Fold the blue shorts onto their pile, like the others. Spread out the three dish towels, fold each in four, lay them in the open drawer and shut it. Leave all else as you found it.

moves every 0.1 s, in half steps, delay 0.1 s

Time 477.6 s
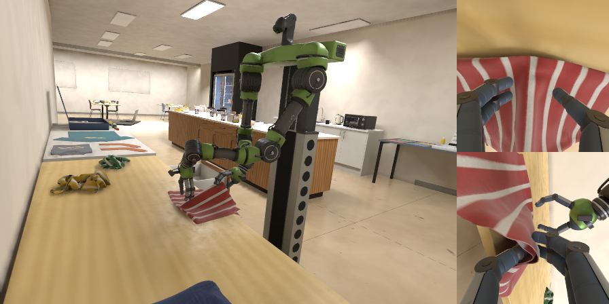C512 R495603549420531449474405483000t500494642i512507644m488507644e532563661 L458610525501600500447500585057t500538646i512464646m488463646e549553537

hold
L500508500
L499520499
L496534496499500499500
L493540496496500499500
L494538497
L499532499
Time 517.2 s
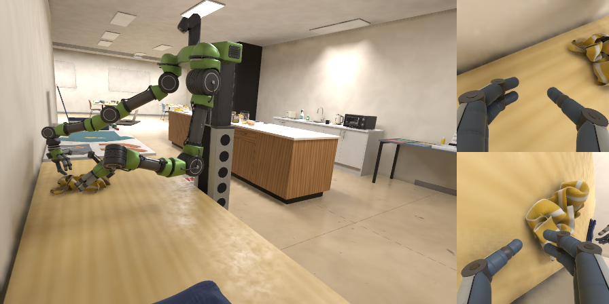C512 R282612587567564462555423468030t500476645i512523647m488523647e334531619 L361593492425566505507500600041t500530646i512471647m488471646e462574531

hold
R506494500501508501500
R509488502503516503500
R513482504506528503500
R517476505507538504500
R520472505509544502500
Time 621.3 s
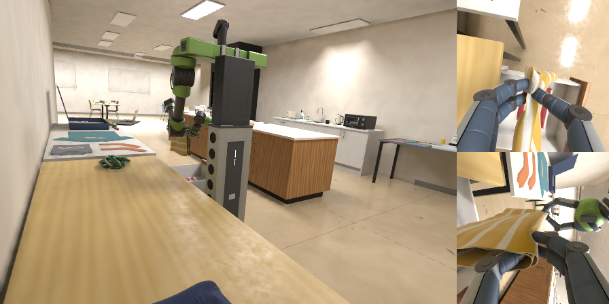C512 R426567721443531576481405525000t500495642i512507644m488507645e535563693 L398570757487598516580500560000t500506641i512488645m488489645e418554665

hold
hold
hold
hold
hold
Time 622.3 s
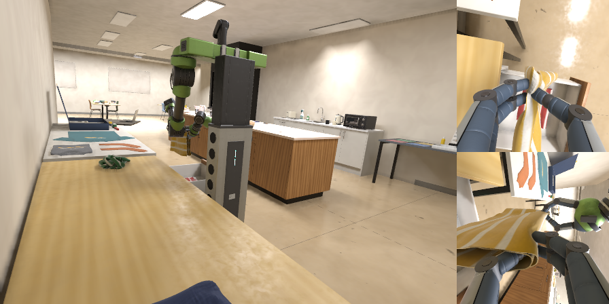C512 R426567721443531576481405525000t500495642i512507644m488507645e535563693 L398570757487598516580500560000t500506641i512488645m488489645e418554665

hold
hold
hold
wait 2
R505512483499502501500 L508510486499502501500
R510526468 L514526472
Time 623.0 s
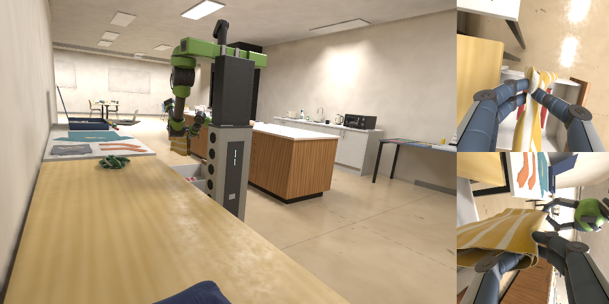C512 R426567721443531576481405525000t500495642i512507644m488507645e535563693 L398570757487598516580500560000t500506641i512488645m488489645e418554665

R515548446496506502500 L525548452496506502500
R520564428494508503500 L533562438494508503500
R523576415492508503500 L538574426493508505500
R523580410490508505500 L539578422493508505500
R520582413489506503500 L534582425493508505500
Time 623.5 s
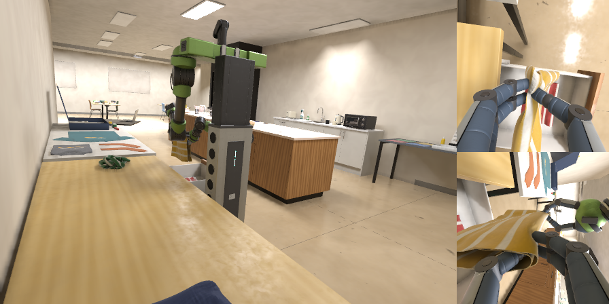C512 R429577709446532577484405528000t500495642i512507644m488507645e536563695 L403580747486598514582504557000t500506641i512488645m488489645e422558656

R514584420487506502500 L527584429493508505500
R504588433483504498500 L513588439495504506500
R495590444477500495500 L499590445496502507500
R487592452474498493500 L489592452496500507500
R484590455474498493500 L482592454498500509500
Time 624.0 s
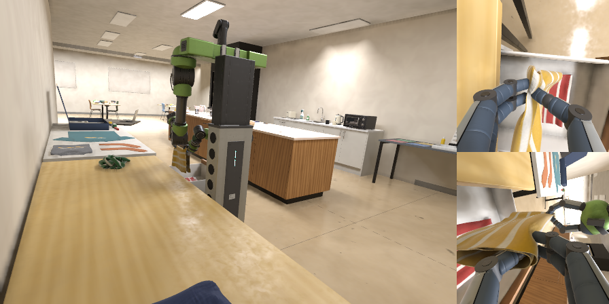C512 R430595695448540575485409539000t500495642i512507644m488507645e534563697 L406597734483598510584509554000t500506641i512488645m488489645e428563642

R477586460473498494500 L478588458498500509500m500518491
R471578463474496495500 L473582462499500510500
R469574466476496497500 L470576464499500510500
R469570469477496498500 L470572467498500511500
R479564478480496498500 L478566477
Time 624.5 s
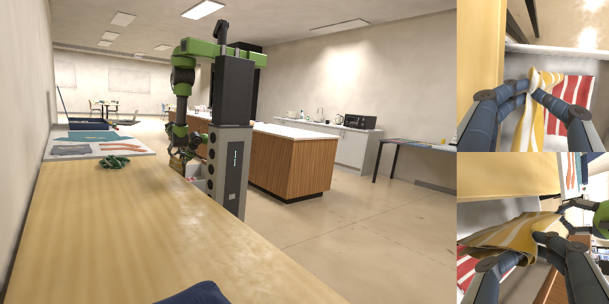C512 R425611688448554567482417553000t500495642i512507644m488507645e530564694 L401614727477597509583515554000t500506641i512488645m488489645e430564633

R493558490483496498500 L491558489496498507500
R514542508484498499500 L514544505497498506500
R535530521486498501500 L536530520498500509500
R552518532487498502500 L552518532498500509500
R560512536489498503500 L560512536499500510500
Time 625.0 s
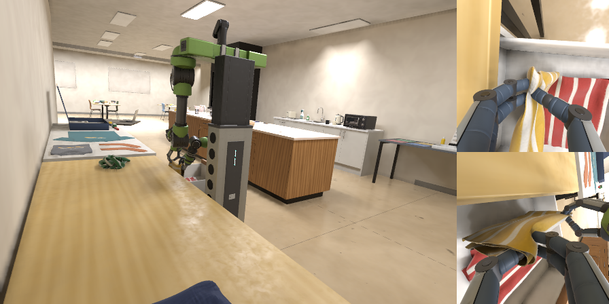C512 R427622688448562559480424562000t500495642i512507644m488507645e533564695 L402625727471596506582521554000t500506641i512488645m488489645e431564632

R554508533492498503500 L554508533
R544506526493498502500 L544506526500500506500
R528504517 L526504516
hold
hold
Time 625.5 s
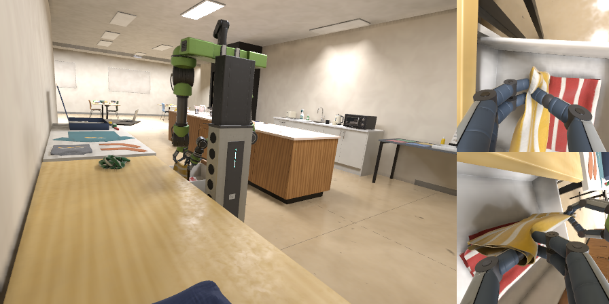C512 R434623693446564555480427565000t500495642i512507644m488507645e542562697 L410626732468594506581524554000t500506641i512488646m488489645e431564635

hold
L501498499
hold
hold
hold
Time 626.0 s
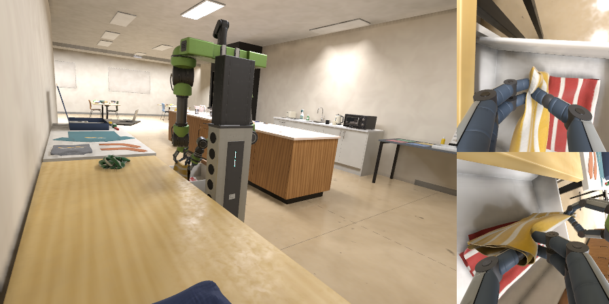C512 R435623694446564555480427565000t500495642i512507644m488507645e543562697 L410626732468594506581524554000t500506641i512488646m488489645e431564635

hold
R509506502499500501500 L509504502
R517512508 L516512506500500503500
R529524516496500502500 L528524514499500504500
R539532522493498502500 L536532520500500506500
R545538525492498503500 L542538525500500506500
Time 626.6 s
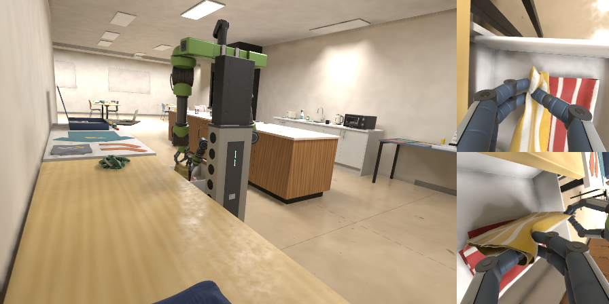C512 R437626695446564554481428566000t500495642i512507644m488507645e545561697 L412628734466594506580525554000t500506641i512488646m488489645e432564636

R548542528490498502500 L545540525500500506500
R549542526492498503500 L546540523499500507500
R549542526493498502500 L546540523499500507500
R548542525493498502500 L545540525499500507500
R546540526493498502500 L543540524500500506500
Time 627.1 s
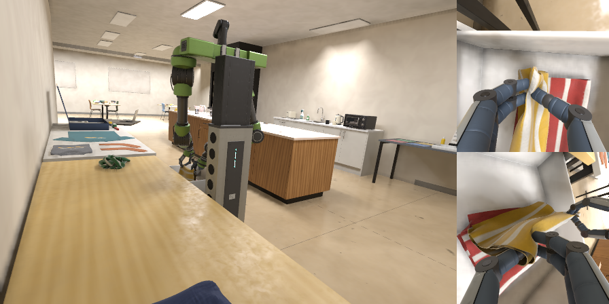C512 R446634700444566550481431570000t500495642i512507644m488507645e555558696 L421636739462592505579530554000t500506641i512488646m488489645e432563641

R545540525492500503500 L542538525500500506500
R544540526493500505500 L542538522499500504500
R543540524494500503500 L541536524497500506500
R542540525494498503500 L541536521497500506500
R543540524494498503500 L539536522497500506500
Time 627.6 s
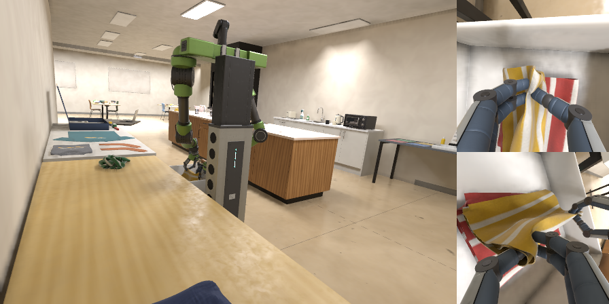C512 R455642706442568546482434573000t500495642i512507644m488507645e561556690 L429644744458591504577533554000t500506641i512488646m488489645e434561649

R542540525494498503500 L539536522497500506500
R541538524494500503500 L539534522
R538536521495500506500 L538532521497498503500
R536532520495500506500 L533530520497498503500
R535530518 L532528518497498506500
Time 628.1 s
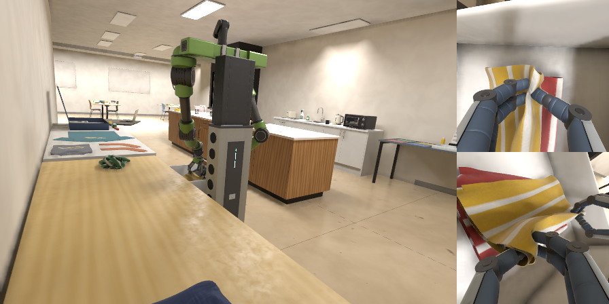C512 R463650710440568543483437576000t500495642i512507644m488507645e563554680 L437651748455589501576537553000t500505641i512488646m488489645e438558660

R532528518494500503500 L530526517497500506500
R530528517494498503500 L530524517497500506500
R525524514 L525520514
R520520510497500503500 L519516512497500503500
R513512507499500501500 L512510505499500501500
